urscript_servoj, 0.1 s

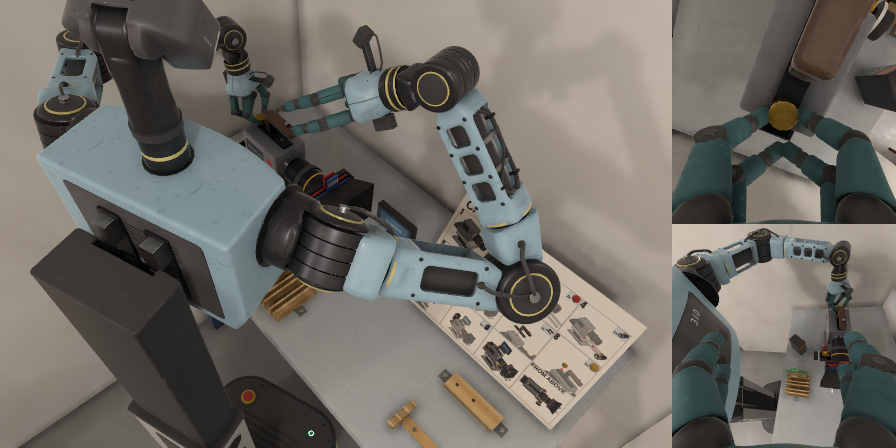R joints 48 60 -1 138 129 -81 95, 282 -106 587, 4 84 -54, 96 -18 -22, 112, tips 19 -66 131, 19 66 131, -19 66 131, -19 -66 131. L joints 79 50 -90 82 -88 75 -146, 535 251 233, 0 -17 -99, -100 -5 0, 20, tips 19 17 130, 19 -19 131, -19 -5 127, -19 4 127. Torso joints 916. Base. Camera -282 -442 1113, 54 30 -78, 49 -87 0
servoj([0.8303, 1.0451, -0.0220, 2.4044, 2.2507, -1.4126, 1.6635]) # right
rq_move(0) # right
set_thumb([0.019, -0.066, 0.131]) # right
set_index([0.019, 0.066, 0.131]) # right
set_middle([-0.019, 0.066, 0.131]) # right
set_ring([-0.019, -0.066, 0.131]) # right
servoj([1.3720, 0.8679, -1.5707, 1.4326, -1.5351, 1.3079, -2.5455]) # left
rq_move(209) # left
set_thumb([0.019, 0.017, 0.130]) # left
set_index([0.019, -0.019, 0.131]) # left
set_middle([-0.019, -0.005, 0.127]) # left
set_ring([-0.019, 0.004, 0.127]) # left
set_torso([0.916])
set_base([0.000, 0.000, 0.0000])

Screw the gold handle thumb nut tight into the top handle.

servoj([0.8286, 1.0452, -0.0206, 2.4045, 2.2511, -1.4128, 1.6627]) # right
servoj([1.3724, 0.8428, -1.5660, 1.3898, -1.5198, 1.3328, -2.6903]) # left
rq_move(243) # left
set_thumb([0.018, -0.011, 0.115]) # left
set_index([0.019, 0.023, 0.103]) # left
set_middle([-0.019, 0.024, 0.104]) # left
set_ring([-0.019, -0.025, 0.104]) # left
